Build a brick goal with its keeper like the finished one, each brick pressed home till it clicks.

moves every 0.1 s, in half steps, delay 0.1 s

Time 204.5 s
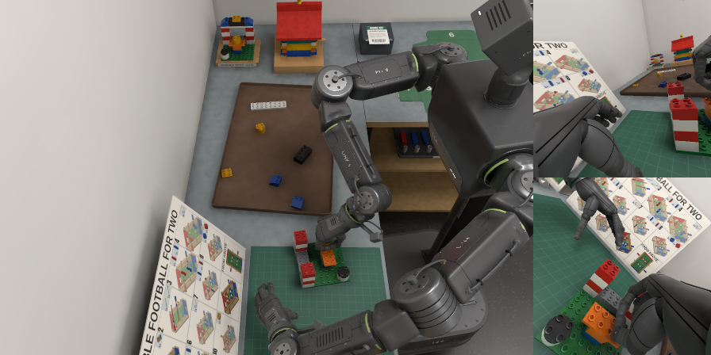C553 R530751383500600497401500489000t515531590i517542591m506536557r492534551l482533546e535681456 L499757349520581555566530431080t513510603i518411604m503410605r489410602l476412586e566692322

R469446576500530500500t497482500i498525501m499500505e507396531
R457468605502536500500t499485500i497519500m499501504r500500502l500500502e510400545
R450482621502540500500t500492499i497509499e516404548
R449490625502542500500m500500501r500500502l500500501e515424552
R449494625502542500500r500500502e509452563
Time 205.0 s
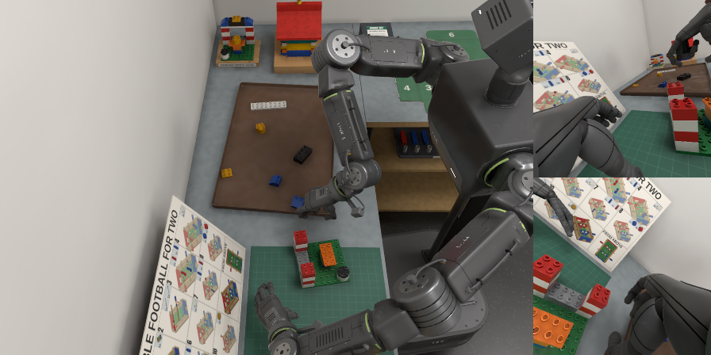C553 R522744402499600497401500512027t513512591i513567592m505537562r492534554l482533549e536663463 L499757349520581555566530431080t513510603i518411604m503410605r489410602l476412586e566692323

R449496625502542500500e502478577
R449498627502542500500e505478573
R450498629502540500500e512474565
R452500629502540500500e512480565
R456502628502540500500e511494569
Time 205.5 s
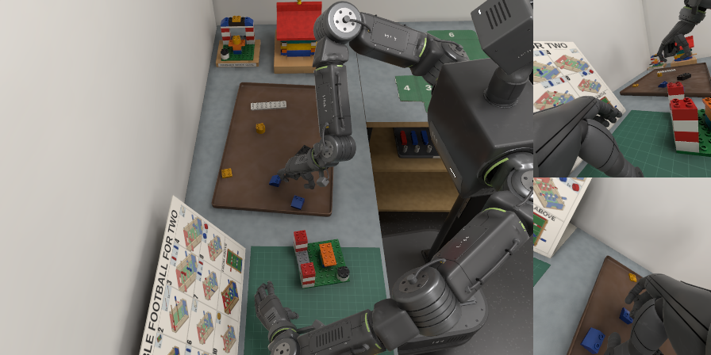C553 R510743429499600498409500542028t513511591i513567592m505536563r492534555l482533550e538654479 L499757349520581555566530431080t513510603i518411604m503410605r489410602l476412586e566692322

R460506629502542500500e510504574
R462512631502542500500e510512574
R464514630502540500500e510522578
R469516631502540500500
R473520631502540500500
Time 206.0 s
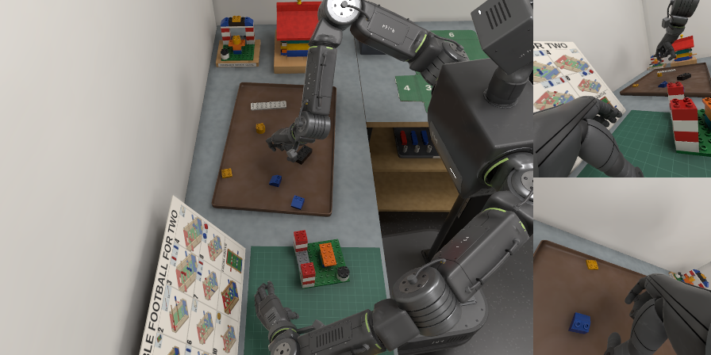C553 R501745457499600498427501568028t513511591i513567592m505536563r492534555l482533550e541654496 L499757349520581555566530431080t513510603i518411604m503410605r489410602l476412586e566692322

R478524629502540500500
R480526629502540500500e516526558
R485528630502540502500
R487530630502540502500
R489534629502540500500
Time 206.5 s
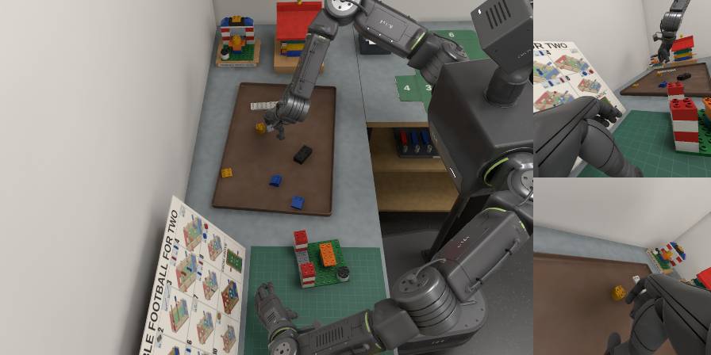C553 R495752489499600499454500589028t513511591i513567592m505536563r492534555l482533550e546661514 L499757349520581555566530431080t513510603i518411604m503410605r489410602l476412586e566692322

R491534629502542500500e519546551
R492536626500540500500
R490534627500540500500e520554545
R491534622502538500500e518556537
R492532618502536500500e512552526
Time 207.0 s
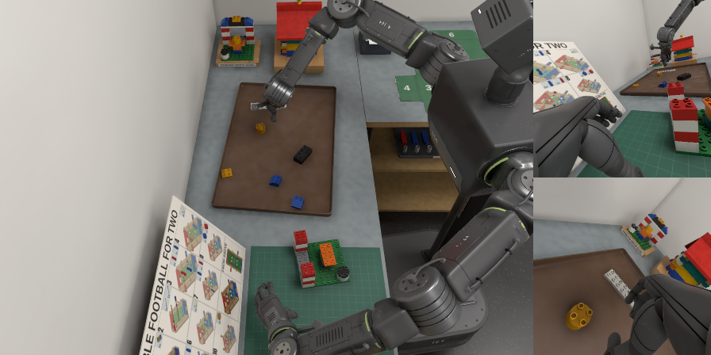C553 R493759515500600499480501598028t513511591i513567592m505536563r492534555l482533550e550670523 L499757349520581555566530431080t513510603i518411604m503410605r489410602l476412586e566692322

R493526602502528502500e510544520
R494518577e510536516
R498512549500506502500e506524511
hold
hold
